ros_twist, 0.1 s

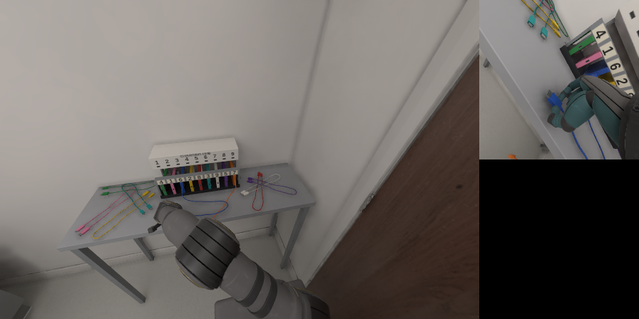R 497 315 864, 2 -14 -99, 98 18 0, 5, tips 15 27 90, 15 51 92, 6 38 53. Base. Camera 25 142 1504, 79 -17 -59, -21 -98 0

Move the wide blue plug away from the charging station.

twist: {linear: {x: 0.000, y: 0.000, z: 0.000}, angular: {x: 0.00, y: 0.00, z: 0.00}}
gripper: {position: 0.000}
thumb: {thumb_x: 0.000, thumb_y: 0.000, thumb_z: 0.000}
index: {index_x: 0.000, index_y: 0.000, index_z: 0.000}
middle: {middle_x: 0.000, middle_y: 0.000, middle_z: 0.000}
cmd_vel: {linear: {x: 0.000, y: 0.000}, angular: {z: 0.00}}
